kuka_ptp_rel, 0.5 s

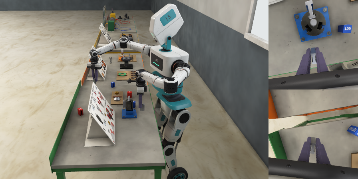R joints 107 52 -124 64 -71 76 -46, 543 -465 77, 1 0 -100, -79 61 -1, 16. L joints 92 47 -94 126 89 -87 55, 352 162 85, 0 0 -100, -41 -91 0, 16. Torso joints 379. Base. Camera 1010 1657 989, -34 -84 -43, -93 38 0

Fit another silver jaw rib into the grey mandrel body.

R: PTP_REL {A1 5.69, A2 -0.47, A3 4.06, A4 22.40, A5 -4.20, A6 3.18, A7 25.48}
R: GRIP(0.0)
L: PTP_REL {A1 5.01, A2 22.05, A3 4.30, A4 -0.50, A5 6.37, A6 -7.03, A7 -22.23}
L: GRIP(0.0)
SET_torso({t1 -1.7})
